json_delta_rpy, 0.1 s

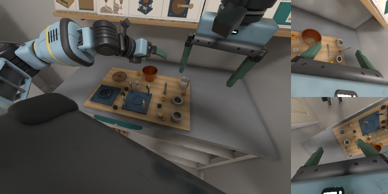R 432 -2 1167, 0 0 -100, 0 100 0, 110. L 551 203 1101, 75 -40 -53, -16 -89 43, 110. Base. Head 28 51. Camera 165 35 1341, 56 29 -78, 47 -89 0

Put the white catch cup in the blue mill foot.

{"left": {"position": {"x": -8.3, "y": -3.0, "z": -10.4}, "rotation": {"roll": 2.8, "pitch": 3.5, "yaw": 0.4}}}
